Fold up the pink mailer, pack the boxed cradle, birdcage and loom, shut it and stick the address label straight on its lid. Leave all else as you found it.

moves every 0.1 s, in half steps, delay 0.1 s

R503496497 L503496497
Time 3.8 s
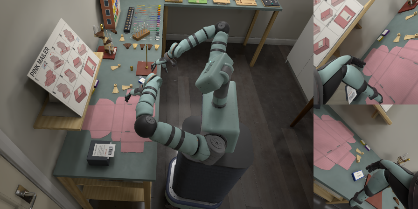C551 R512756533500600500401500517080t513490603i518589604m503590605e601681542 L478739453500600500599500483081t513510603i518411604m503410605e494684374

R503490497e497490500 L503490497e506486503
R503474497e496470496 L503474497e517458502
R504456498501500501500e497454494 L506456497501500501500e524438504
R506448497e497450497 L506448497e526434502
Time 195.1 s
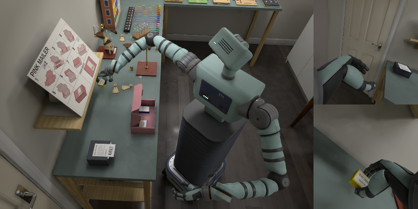C551 R412778526488599503405487527036t513513604i518561605m503561605e499706551 L530758340437550560573509568034t513484605i517437605m503438605e646750346

hold
hold
B494505500
B484513500
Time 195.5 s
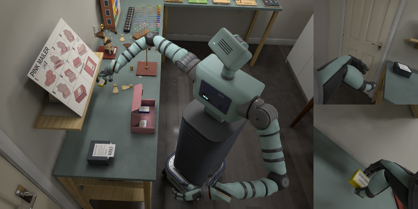C551 R412778526488599503405488527036t513513604i518561605m503561605e499705551 L530758340438550560573509568034t513484605i517437605m503438605e646751346

B474521500
B466527500
B459533500
B455536500
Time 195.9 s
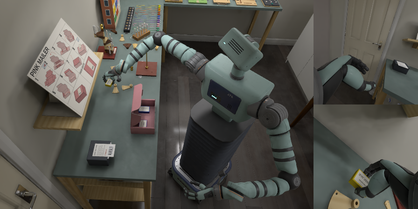C551 R432778528488599503405488527036t513513604i518561605m503561605e519704552 L550758341437550560573509568034t513484605i517437605m503438605e666750347

B454537500
B456536501
B460532501
B467526500
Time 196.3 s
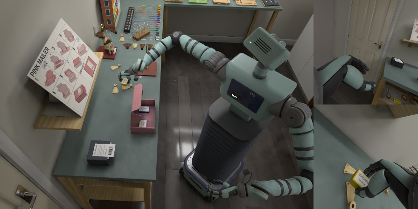C551 R455777529488599503405488527036t513513604i518561605m503561605e538705553 L573758343437550560573510568034t513484605i517437605m503438605e685751348

B476519500
B487511500
hold
hold
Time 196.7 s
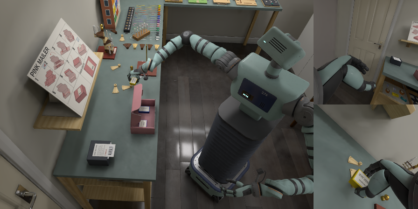C551 R467776530487599503405487527036t513513604i518561605m503561605e553705554 L586757344437549560573510568034t513484605i517437605m503438605e699751349

hold
hold
hold
Rt500513498i499492498
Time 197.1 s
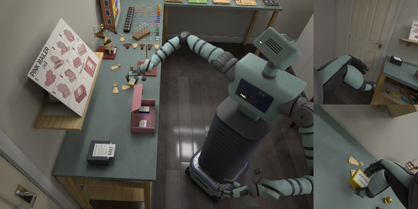C551 R465778530488599503405488527036t513513604i518561605m503561605e552705554 L583758344437550560573509568034t513484605i517437605m503438605e699751349

hold
hold
hold
hold
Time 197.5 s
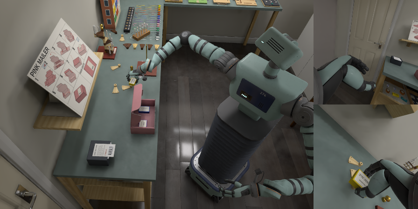C551 R465778530488599503405488527035t512513604i517560605m503561605e552705554 L583758343437550560573509568034t513484605i517437605m503438605e699751349

R528490494500496500500
R555484486500494500500
R579482476500490500500e533460523
R593480467500486500500e549494539
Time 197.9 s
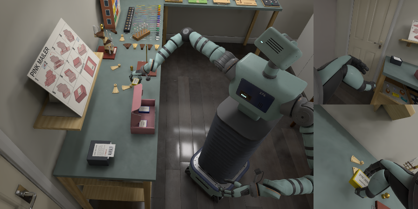C551 R473776527488599503404488524035t512513604i517560605m503561605e554700555 L584758344437550560573509568034t513484605i517437605m503438605e699751349

R594478460500486500500e560524547
R588478452500486500500e560546541
R579484438500488500500e536542523
R568486424499488499500
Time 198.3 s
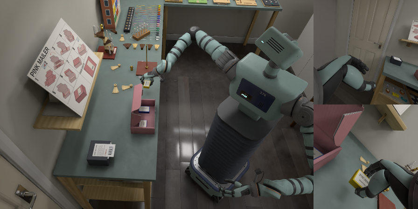C551 R494772515487599502402487513035t512513604i517560605m503561605e568706565 L584758344437550560573509568034t513484605i517437605m503438605e699751349

R558484414499488499500
R548492407500490500500
R535494400499492499500e425470445
R521494401500494497500e415466432
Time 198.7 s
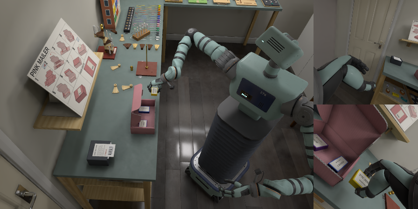C551 R504771495487599500401487505035t512513604i517560605m503561605e558703559 L584758344437550560573509568034t513484605i517437605m503438605e699750349

R504494412e438530446 Le500500497
R491494420e458586460
R484500418
R474504414
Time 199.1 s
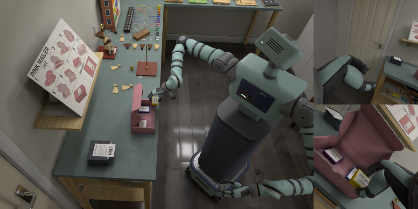C551 R503771476488599501401488504035t512513604i517560605m503561605e546716547 L584758343437550560573509568034t513484605i517437605m503438605e699750349

R456510427
R436516460499498501500
R435528487
R453544500
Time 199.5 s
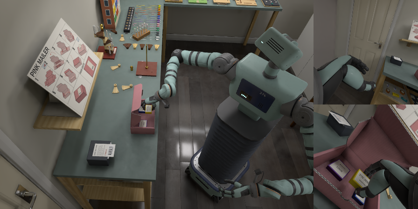C551 R492775465489599501401489504035t512513604i517560605m503561605e542727537 L584758343437550560573509568034t513484605i517437605m503438605e699750349

R472550506
R486542506
R494528503
hold
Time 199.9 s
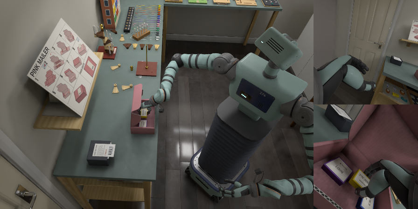C551 R486785466488599501401488503035t512513604i517560605m503561605e542733534 L584758344437550560573509568034t513484605i517437605m503438605e699750349

hold
hold
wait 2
R500498503
hold
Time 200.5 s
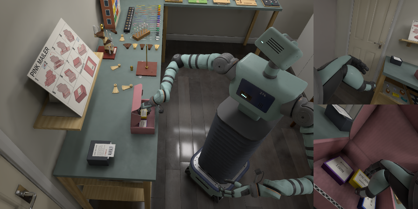C551 R486786466488599500401488503035t512513604i517560605m503561605e542734534 L584758343437550560573509568034t513484605i517437605m503438605e699750349

R503496503
hold
hold
hold
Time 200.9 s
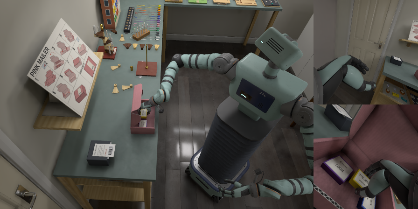C551 R486786466488599500401488504035t512513604i517560605m503561605e542734534 L584758343437550560573509568034t513484605i517437605m503438605e699750349

R503504500
R503510500
R503518500
R503524500
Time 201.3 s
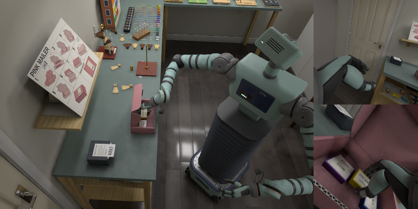C551 R486788466488599500401488503035t512513604i517560605m503561605e543735534 L584758343437550560573509568034t513484605i517437605m503438605e699750349

R503520500
R503512500
R503506500
hold
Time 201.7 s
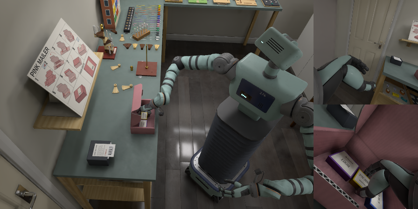C551 R487793466488599500401488504035t512513604i517560605m503561605e544738533 L584758343437550560573509568034t513484605i517437605m503438605e699750349

hold
Rt500510499i500494499m500497500 Lt500497500i501503500m500502500
Rt500503500i500498500m500499500 Lt500495500i501505500m500505500
Rt500499500i500501500m500501500 Lt500494500
Rt500499500i500501500 Lt500495500i500505500m500505500
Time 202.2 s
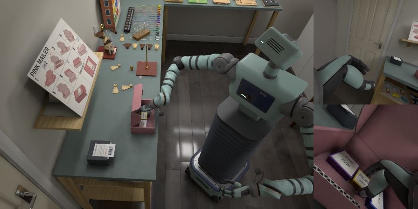C551 R487793466488599500401488504037t512512604i518561605m503562606e544738533 L584758343437550560573509568028t513481605i518441605m503441605e699750349

Rt500498500i500502500m500502500 Lt500495500i500505500m500505500
Rt500497500i500502500m500502500 Lt500495500i500505500m500505500
Rt500494500i500508500m500507500 Lt500495500i500505500m500505500
Rt501493500m500508500 Lt500495500i500505500m500505500
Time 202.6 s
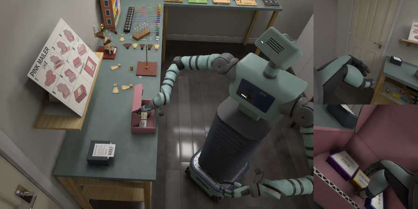C551 R487792466488599500401488504042t512510604i518565605m503565606e544738533 L584758343437550560573509568015t513474605i518447605m503447605e699750349

Rt501493500i500506500 Lt500494500i500505500m500505500
Rt501494500 Lt500497500m500503500
R501498501t501495500 Lt500491497i499506498m500503499
Lt500498500i500502500m500502500
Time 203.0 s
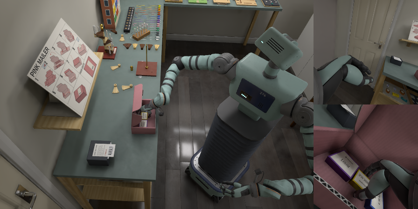C551 R487792466488599500401488503053t512505604i518571605m503571606e544738533 L584758343437550560573509568006t513470605i518452605m503451605e699750349

Lt500493498i500504499m500502499
R501492501 L503498500497502500500t501489496i500506498m500503499
R503482500 L504500498496504502500t500502500i500499500m500500501
R506456500t500503500e492476506 L506502497492508503500i500498501m500500501
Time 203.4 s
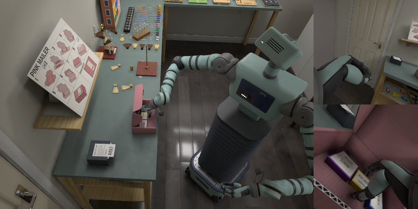C551 R486792466488599500401488503056t513502604i518571605m503571606e544738533 L584758343438551560573510567000t513463603i518455604m503454604e699750349

R510432501t500505500e487462510 L507504496486514503500t500505502
R524418501 L508504494483518503500
R540418499 L510506493482520505500
R565436499 L510508493480520506500
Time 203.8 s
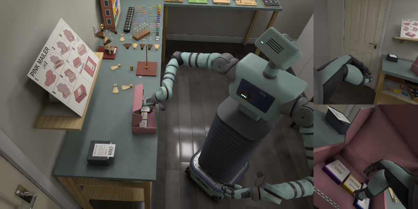C551 R491775466488599500401488503052t513507604i518571605m503571606e542729537 L585760342444556561581520555002t513468605i518453606m503454605e698751349

R589458497501498499500 L510510493479520505500
R595460491501490496500 L510508493479522505500
R590452481503484491500 L510508493479522505500
R584444473503478489500 L510510493480520503500
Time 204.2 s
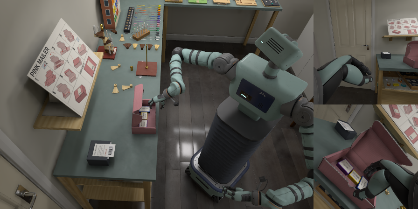C551 R509767464489599500401489498051t513507604i518571605m503571606e542725539 L587763340451563560587530539002t513468605i518453606m503454605e696752349

R577440466504472487500 L510510493480520503500
R566438460505468486500 L510508493477522503500
R556438459505466483500 L508508494479520505500
R550440459505466483500 L508506494483518503500
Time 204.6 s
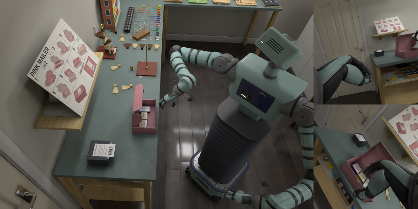C551 R524754456498600503403499477051t513507604i518571605m503571606e538719535 L589766338459571557591538519002t513468605i518453606m503454605e693752349

R546442461504466484500 L507504496484514502500
R539450465504472487500 L506502497490510502500
R531462474503478491500 L504500498494506500500
R517478486500488494500
